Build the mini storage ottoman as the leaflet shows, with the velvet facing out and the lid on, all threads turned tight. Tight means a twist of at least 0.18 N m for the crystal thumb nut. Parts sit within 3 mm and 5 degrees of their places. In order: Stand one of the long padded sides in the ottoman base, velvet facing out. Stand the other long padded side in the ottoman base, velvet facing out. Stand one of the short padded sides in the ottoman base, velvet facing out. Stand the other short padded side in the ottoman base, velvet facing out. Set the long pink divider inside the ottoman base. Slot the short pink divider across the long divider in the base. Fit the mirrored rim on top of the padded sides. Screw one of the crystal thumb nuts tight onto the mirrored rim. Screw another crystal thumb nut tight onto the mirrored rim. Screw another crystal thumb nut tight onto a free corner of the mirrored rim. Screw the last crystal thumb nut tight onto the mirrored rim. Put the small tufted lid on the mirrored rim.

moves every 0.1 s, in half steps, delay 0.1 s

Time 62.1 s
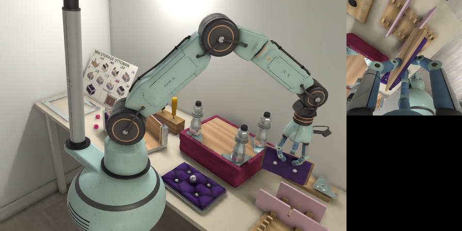C530 R609653454501600500446500416021t500486647i519511646m483512646e529547455

R399462552500474502500
R399462556500474502500
R401462558502476502500
R401462560502474502500
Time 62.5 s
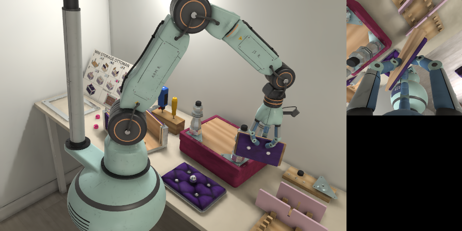C530 R586645466501600499463500407021t500486647i519511646m483512646e508536458

R402464562500474502500
R404466564500474502500
R402470566502474502500
R404480566502474502500
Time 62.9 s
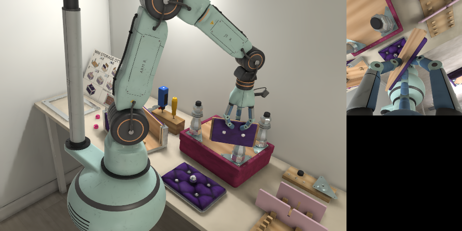C530 R565637480502600499482500402021t500486647i519511646m483512646e489531457

R402494568502474502500
R401508572502474502500
R403522572500474502500
R408532570500474502500
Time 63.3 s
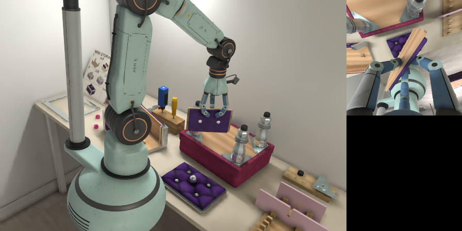C530 R543637495502600500502500400021t500486647i519511646m483512646e479530454

R406538570502474502500
R408540568502474502500
R410540570502474502500
R407542574502474502500
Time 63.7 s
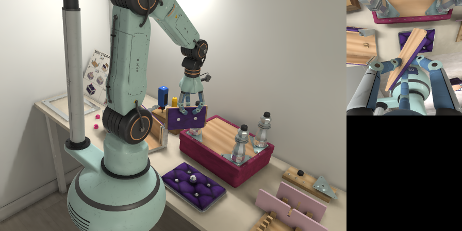C530 R523645510502600499522499402021t500486647i519511646m483512646e481530456

R409540572502476502500
R411540573502476502500
R409540574504474502500
R413540573502476502500
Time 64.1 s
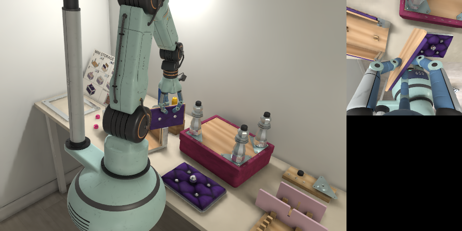C530 R503654526502600499540499408021t500486647i519511646m483512646e483532467

R426538562502480502500
R439536551502482502500
R459536533502488502500
R478534518
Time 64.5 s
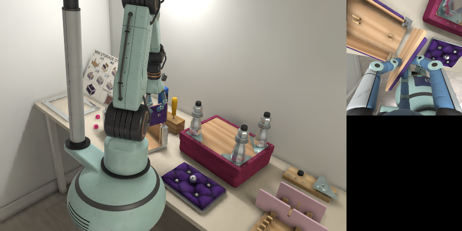C530 R488662538501600500553499415021t500486647i519511646m483512646e482535480

R493522507502498502500
hold
R500500502
hold
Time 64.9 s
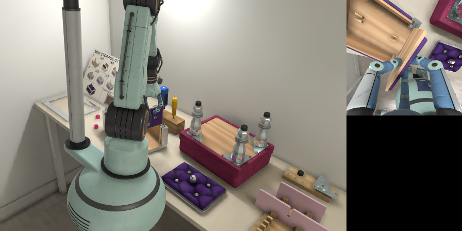C530 R487666539500600501555500416021t500486647i519511646m483512646e482536483

hold
hold
R500502500
R500506500500502500500
R500510500
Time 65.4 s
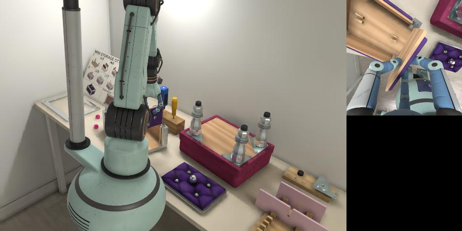C530 R486667539500600501554501416021t500486647i519511646m483512646e482537484

R502510502498502500500
R502510502
R500510502
R500512500500502500500
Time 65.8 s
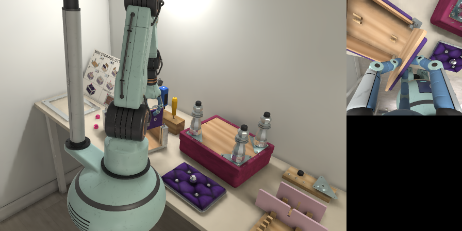C530 R487669540500600500553500415021t500486647i519511646m483512646e482538486

R500512500
R500510500
R500510500
R500510500
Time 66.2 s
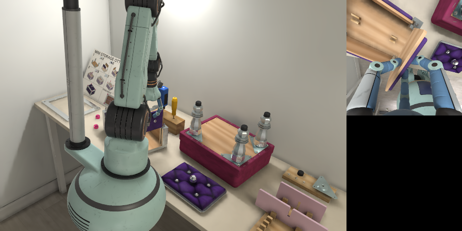C530 R487672540500600500553500415021t500486647i519511646m483512646e482539488

R500510500
R500510500
R500510500
R500510500
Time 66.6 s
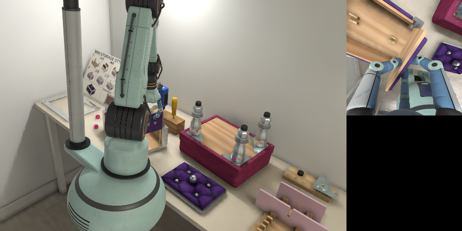C530 R487674540500600500552500415021t500486647i519511646m483512646e483540490

R500510500
R500512500
R500510500
hold
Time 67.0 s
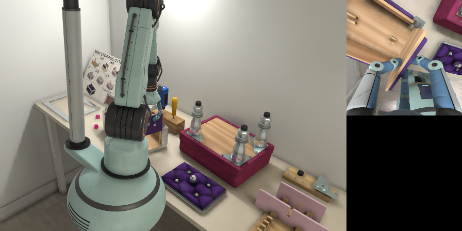C530 R487677540500600500552500415021t500486647i519511646m483512646e483541492

hold
R500520500
R500544500
R500558502
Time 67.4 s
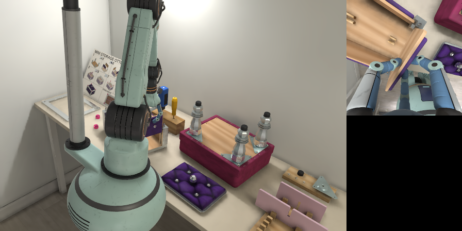C530 R487682540500600500553500415021t500486647i519511646m483512646e483543497

R500564502500500502500
R500560500
R498552500
R498540500
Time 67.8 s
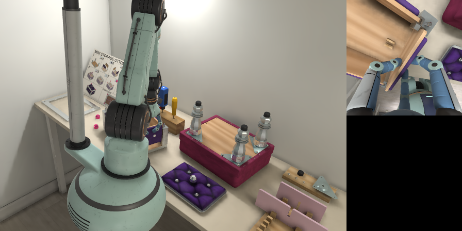C530 R487695540500600499552500415021t500486646i519511646m483512646e485551508

R500526500
R500512500
hold
hold
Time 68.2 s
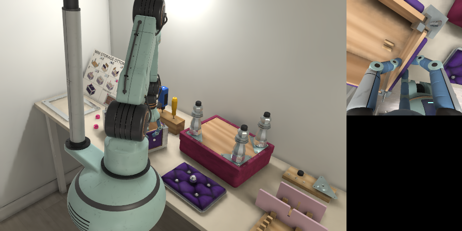C530 R487698540500600500553500415021t500486646i518511646m483512646e485553510

R498476500
R500446500
R500412500
R500388500
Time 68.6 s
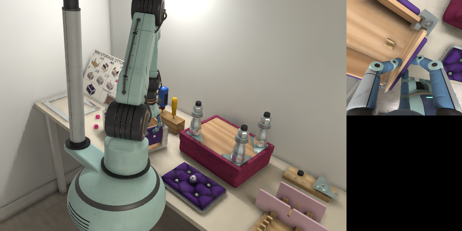C530 R487687540500600500552500415021t500486646i518511646m483512646e484546501

R500374500
R500376502
R501392506500500500500
R501416514502500500500
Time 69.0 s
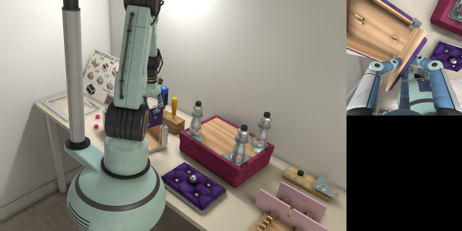C530 R487661540500600501553501415021t500486646i518511646m483512646e481535480

R501452540506500499500
R501478562512498499500
R501494562512498499500
R500500548510498499500
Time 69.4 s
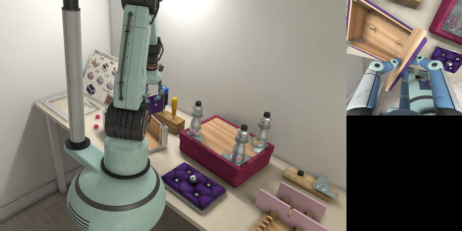C530 R487655551500600508553506416021t500486646i518511646m483512646e481535480

R500500524506498501500
hold
R500500500
hold
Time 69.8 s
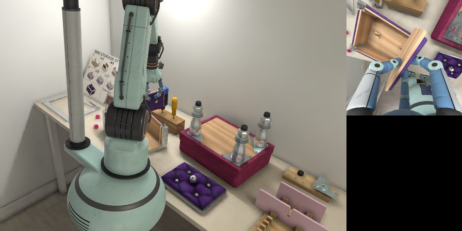C530 R487655555500599510554508416021t500486646i518511646m483512646e481536482

hold
hold
B497498500
B489491500
B480483500
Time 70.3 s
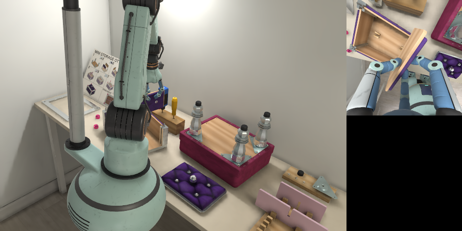C530 R487655553500600510554508416021t500486646i518511646m483512646e481536479

B475479500
B476480500
R500498500 B484486500
hold
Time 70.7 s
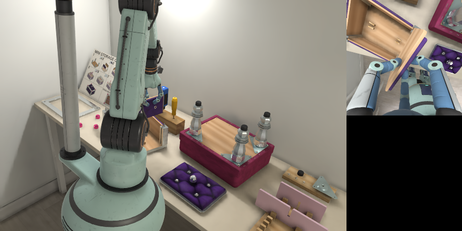C530 R486654539500599511554509416021t500486646i518511646m483512646e481536467

hold
hold
hold
hold
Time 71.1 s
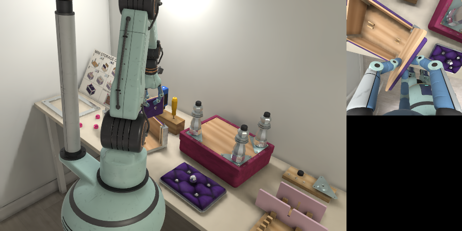C530 R487655540500599510554508416021t500486646i518511646m483512646e481536467

hold
hold
R500526500
R500552498
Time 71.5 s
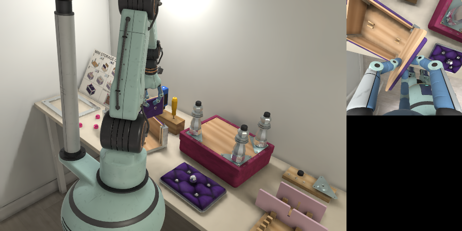C530 R487657540500599510554508416021t500486646i518511646m483512646e481536468

R500556500
R500546500
R498528498
hold
